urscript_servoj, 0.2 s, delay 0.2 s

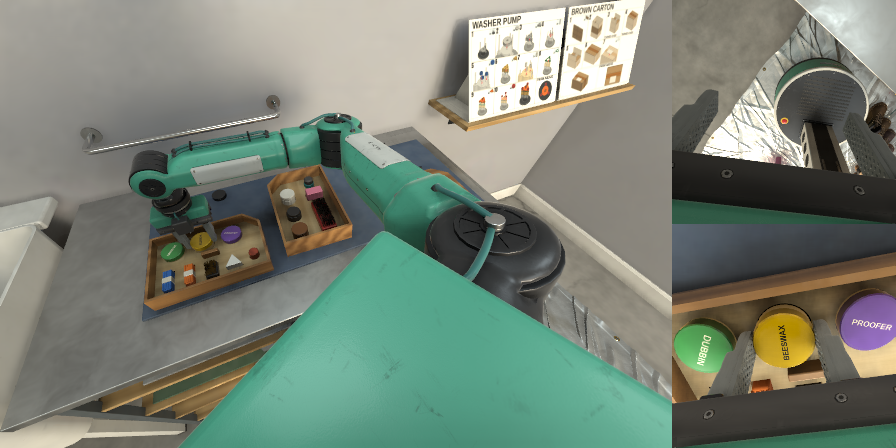R joints 76 31 -82 93 78 -91 89, 602 -133 52, 0 0 -100, -47 -89 0, 51. L joints 101 62 -69 116 110 -115 60, 447 306 345, 0 0 -100, 0 -100 0, 110. Torso joints 574. Base. Head -50 50. Camera 91 -68 565, 42 -48 -77, -76 -64 -1
servoj([1.3265, 0.5443, -1.4380, 1.6276, 1.3636, -1.5970, 1.5515]) # right
rq_move(138) # right
servoj([1.7661, 1.0759, -1.1998, 2.0233, 1.9242, -2.0046, 1.0462]) # left
rq_move(0) # left
set_torso([0.574])
set_base([0.000, 0.000, 0.0000])
set_head([-0.8701, 0.8747])

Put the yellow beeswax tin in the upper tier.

servoj([1.3155, 0.5441, -1.4417, 1.6252, 1.3533, -1.5878, 1.5500]) # right
rq_move(165) # right
